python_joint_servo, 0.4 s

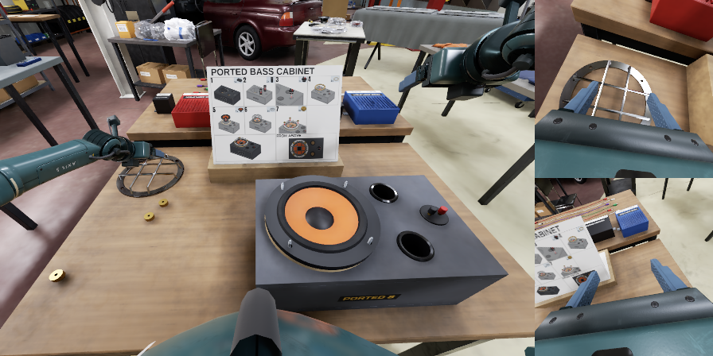R joints 109 71 -90 115 -122 71 55, 551 -348 373, 81 -13 -57, -15 -99 3, 90. L joints 77 43 -93 55 -110 30 27, 719 384 91, 72 1 -69, 3 -100 2, 86. Torso joints 381. Base. Head -2 43. Camera 112 -3 534, 74 -3 -68, -4 -100 0
right.servo_j([1.902, 1.232, -1.564, 2.000, -2.124, 1.244, 0.967])
right.gripper.move(0.090)
left.servo_j([1.336, 0.750, -1.631, 0.961, -1.914, 0.525, 0.477])
left.gripper.move(0.086)
torso.move(0.381)
base.move(0.000, 0.000, 0.000)
head.move(-0.035, 0.744)

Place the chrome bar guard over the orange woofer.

left.servo_j([1.263, 0.674, -1.596, 0.772, -1.799, 0.421, 0.311])
